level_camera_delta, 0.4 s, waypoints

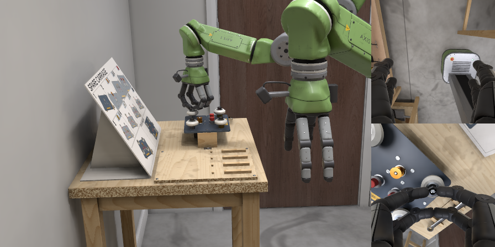R 15 434 1541, 0 100 0, -69 0 73, 9, tips 18 -13 130, 18 12 131, -18 7 128, -18 -6 128. L 203 326 800, 0 100 0, 1 0 100, 126, tips 18 74 147, 18 -74 147, -18 -74 147, -18 74 147. Base. Camera 1336, -1 30 95, 100 5 0

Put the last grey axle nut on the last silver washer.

R485500505500394500507t500495500i500504500m500504500r500496500 L500500500500500500500 B500500500
